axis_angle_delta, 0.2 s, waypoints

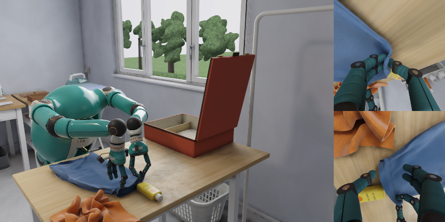R 665 -272 69, -11 4 -99, -94 31 12, 58, tips 0 -38 145, 12 37 147, -12 37 147. L 677 -133 38, 39 -25 -89, 79 59 18, 0, tips 0 3 144, 12 -13 146, -12 -14 146. Base. Camera 1431 -999 624, -56 79 -25, 82 57 -1

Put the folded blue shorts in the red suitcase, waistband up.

right position: 0.4 0.1 -1.5; rotation: 0.03 0.82 -0.57 1.7; gripper: 5.7; thumb: 0.0 0.0 0.0; index: 0.0 0.0 0.0; middle: 0.0 0.0 0.0
left position: 0.0 0.0 0.0; rotation: -0.21 -0.96 -0.20 0.1; thumb: 0.0 -2.4 -1.6; index: 0.0 2.2 -1.0; middle: 0.0 1.9 -0.8
base: 0.0 0.0 0.0
